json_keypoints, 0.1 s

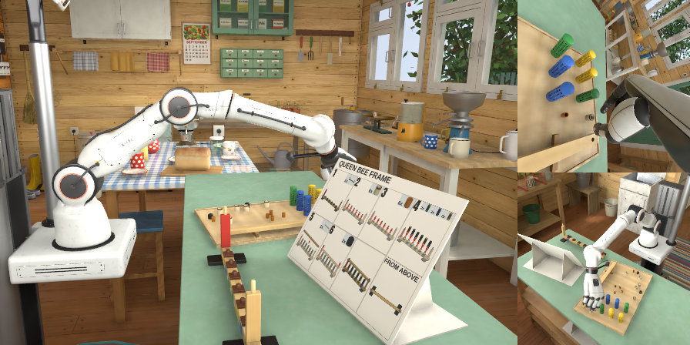R 879 79 69, 31 -16 -94, 45 89 0, 14, tips 21 41 177, 22 91 178, 9 62 106, -14 57 94, -30 55 85. Base. Camera 386 -1229 486, 15 96 -23, 99 -15 1
{"arm": {"points": [842.1, 97.9, 181.9, 871.1, 63.9, 69.2, 886.4, 94.3, 69.2], "thumb": [21.0, 41.1, 176.8], "index": [21.5, 91.1, 177.8], "middle": [9.0, 61.9, 105.6], "ring": [-14.2, 57.2, 93.8], "little": [-30.3, 55.4, 84.8]}, "base": [0.0, 0.0, 0.000]}

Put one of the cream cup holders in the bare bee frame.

{"arm": {"points": [841.4, 98.8, 181.5, 870.0, 64.6, 68.8, 885.7, 95.6, 68.7], "thumb": [20.9, 41.3, 176.8], "index": [21.8, 92.1, 178.0], "middle": [8.8, 62.4, 105.7], "ring": [-14.7, 57.5, 93.4], "little": [-29.8, 55.3, 85.3]}, "base": [0.1, 0.2, 0.000]}
